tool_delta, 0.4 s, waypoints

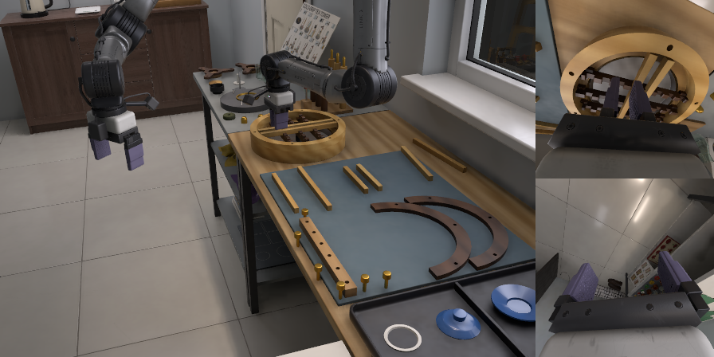R -341 471 1024, 0 100 0, 83 0 -56, 94. L 10 575 1445, 0 100 0, -38 0 92, 19. Base. Camera 669, -2 46 89, 100 4 0

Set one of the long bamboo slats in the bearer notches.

R500501500 L510392499500499447513 B500500500
